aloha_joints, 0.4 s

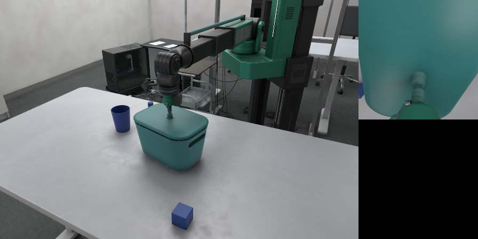R joints -49 92 172 176 0 -92 -104, 597 620 982, 0 0 -100, -46 -89 0, 0. Torso joints 650. Camera 726 1423 1421, -17 -86 -48, -98 21 -2
[-0.847, 1.601, 0.172, 0.176, 0.004, -1.603, -1.822, 0.00, 0.650]

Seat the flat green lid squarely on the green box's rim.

[-0.847, 1.586, 0.171, 0.176, 0.003, -1.587, -1.822, 0.00, 0.650]
